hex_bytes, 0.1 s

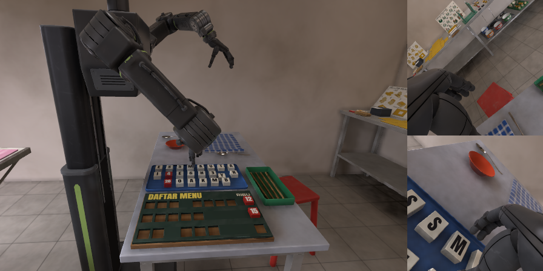R -37 431 884, 0 100 0, -13 0 99, 51, tips 13 7 104, 20 71 105, 5 71 105, -8 34 55, -18 33 50. L 78 12 1014, 0 100 0, -99 0 -11, 81, tips 13 10 103, 18 -89 104, 3 -90 105, -11 -90 102, -24 -88 86. Base. Camera 482, 1 32 95, 100 -3 0

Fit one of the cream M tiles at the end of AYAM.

8008008008008008005D6800800800800800800800800800800800800800800800800800800800800800000800800800800800800800800800800800800800800800800800800
